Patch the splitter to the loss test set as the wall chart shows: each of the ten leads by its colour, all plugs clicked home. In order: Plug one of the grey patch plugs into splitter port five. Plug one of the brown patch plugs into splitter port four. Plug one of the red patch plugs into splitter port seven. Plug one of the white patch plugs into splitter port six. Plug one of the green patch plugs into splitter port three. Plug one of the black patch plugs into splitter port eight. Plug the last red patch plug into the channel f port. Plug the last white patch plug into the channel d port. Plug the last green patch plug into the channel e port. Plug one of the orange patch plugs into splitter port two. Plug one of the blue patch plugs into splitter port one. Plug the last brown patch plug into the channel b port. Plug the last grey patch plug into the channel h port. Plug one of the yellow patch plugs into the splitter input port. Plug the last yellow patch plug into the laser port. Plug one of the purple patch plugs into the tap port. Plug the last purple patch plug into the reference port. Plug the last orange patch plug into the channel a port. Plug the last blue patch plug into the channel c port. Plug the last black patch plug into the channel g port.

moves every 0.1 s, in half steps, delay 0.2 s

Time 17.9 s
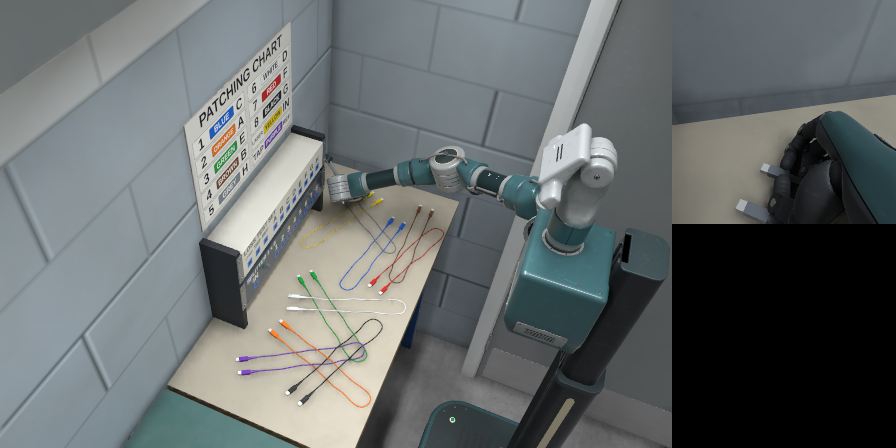C546 R525841613475585546584495555000t518535606i519556608m506543566r491540558l479540553e588768557

R502498497t500509495i501491495r499501499l500501499
R501494498t501513493i502488493m500501499
R501488498t501514493r500502499
R507472497t501510495i502490495
R513452494t500507497i501494497
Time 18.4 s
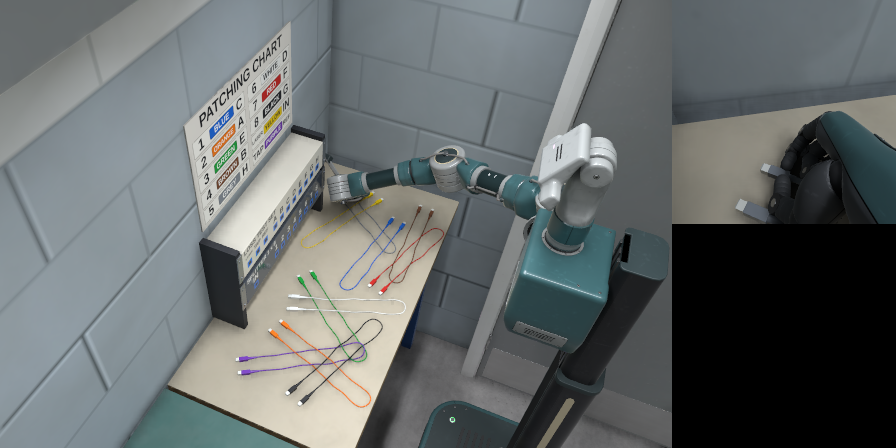C546 R525840613475585546584495555000t518535606i519556608m506545563r490542557l478542551e589767558

R519428493t501506497r500501499
R521412492t501507496i502493496
R524400491t501509495i502492495
R527396490t501510495i502490494
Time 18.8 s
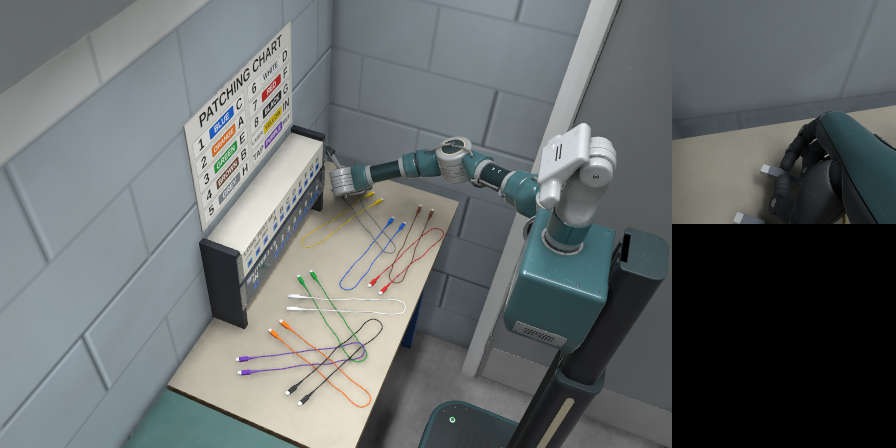C546 R528829612475585546584495555000t517535606i519556608m506545563r490543556l478542551e596760565

R532396486t501512494i501489493
R535398484t502513493i501488492
R539400482t502514492i501487491
R543402479i499487491e542454519
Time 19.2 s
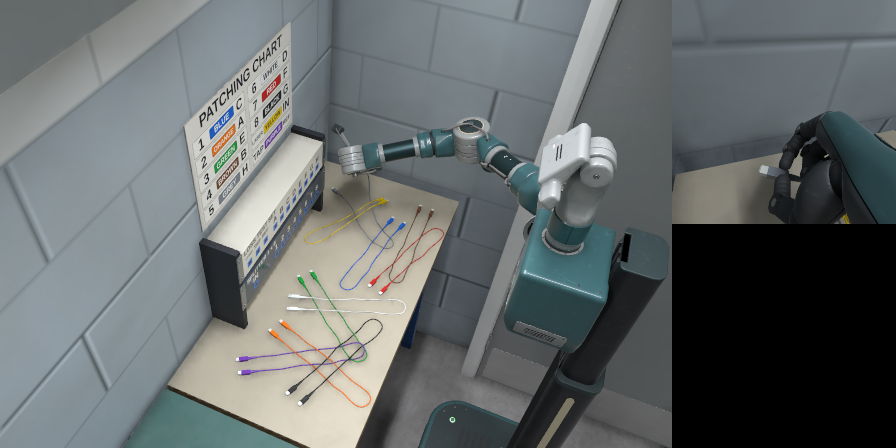C546 R533807610475585546584495555000t518536606i522555608m506545563r490543556l478542551e606749571

R544402478e544444517
R543402479
R540410480e538434507
R536420482e529430501
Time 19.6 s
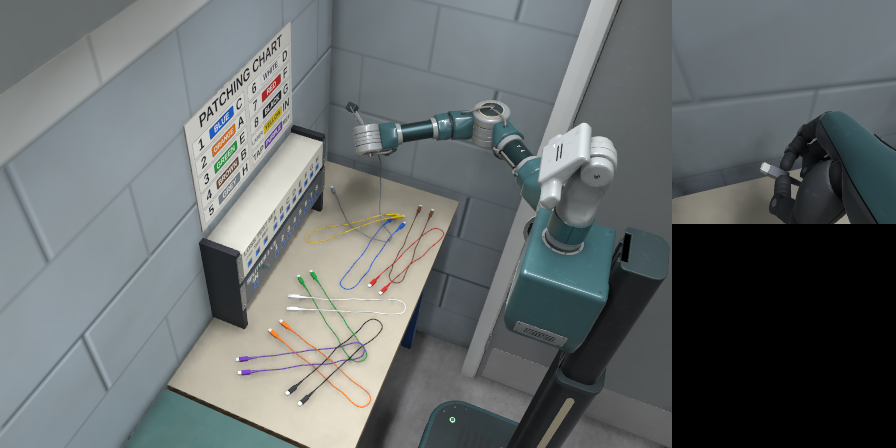C546 R541789607475585546583495555000t517535607i519555608m506545563r490543556l478542551e613741574

R527436486e526446499
R518458490t503513493i501489493e517468499
R509478494t503511494i501490494e510482499
Rt502507496i499494496m500501499
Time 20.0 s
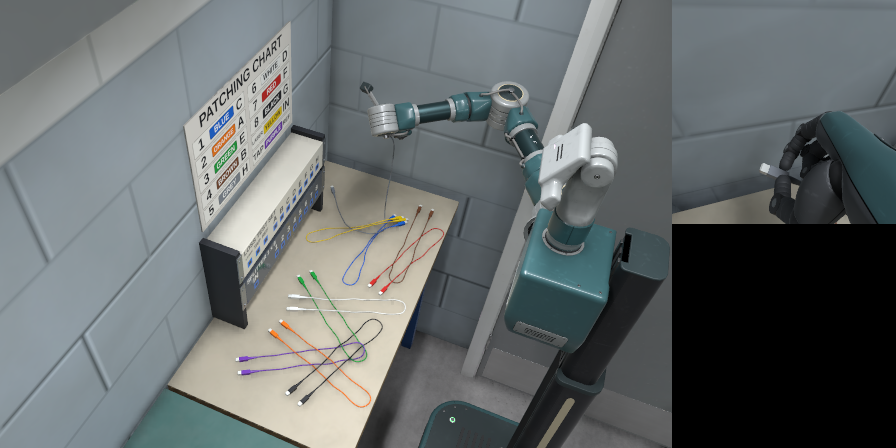C546 R549772604475585546584495555000t517535607i520555608m506545563r490543556l478542551e620729575

hold
hold
Ri501494497
R502498497
